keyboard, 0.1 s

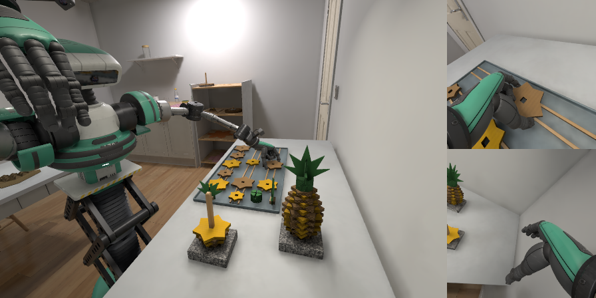R -224 39 275, 0 100 0, 83 0 -56, 96, tips 15 -12 123, 21 106 124, 4 106 125, -13 107 122, -28 104 102. L 214 446 937, 24 91 -32, -82 1 -58, 50, tips 15 -3 124, 15 -92 125, 6 -43 74, -10 -40 66, -21 -40 59. Base. Camera 468, -2 35 94, 100 7 0

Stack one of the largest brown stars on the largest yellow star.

L> x16 thumb 0 -5 1 index 0 4 0 middle 0 0 -2 ring 0 0 -2 little 0 0 -2
